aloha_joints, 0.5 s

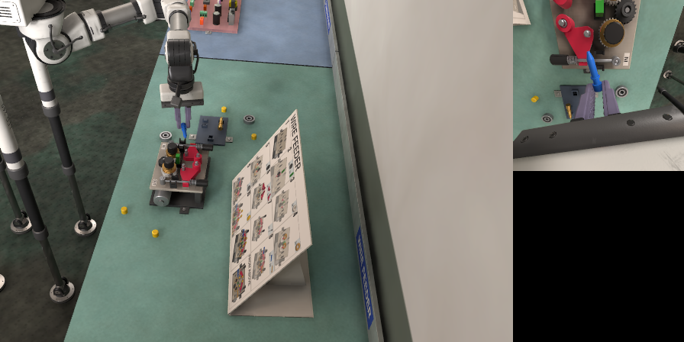R joints -36 98 80 116 79 95 -4, 642 -165 122, 1 0 -100, -97 -23 -1, 14. Torso joints 568. Base. Camera 832 -1269 1016, 2 72 -69, 100 4 7
[-0.635, 1.718, 1.401, 2.019, 1.373, 1.657, -0.070, 0.12, 0.568, 0.000, 0.000, 0.000]

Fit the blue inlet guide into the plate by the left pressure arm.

[-0.626, 1.681, 1.432, 2.035, 1.418, 1.643, 0.142, 0.08, 0.568, 0.000, 0.000, 0.000]
